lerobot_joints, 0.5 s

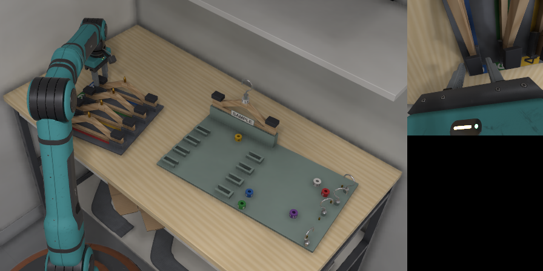R joints -25 11 96 -1 72 -65, 692 297 66, 0 -1 -100, -100 0 0, 47. Camera -612 -798 1376, 65 32 -69, 46 -89 3
{"j1.pos": -25.3, "j2.pos": 11.0, "j3.pos": 96.5, "j4.pos": -0.5, "j5.pos": 72.4, "j6.pos": -64.6, "grip.pos": 43}

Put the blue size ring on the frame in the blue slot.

{"j1.pos": -23.0, "j2.pos": 7.7, "j3.pos": 93.7, "j4.pos": -0.5, "j5.pos": 78.4, "j6.pos": -67.0, "grip.pos": 43}
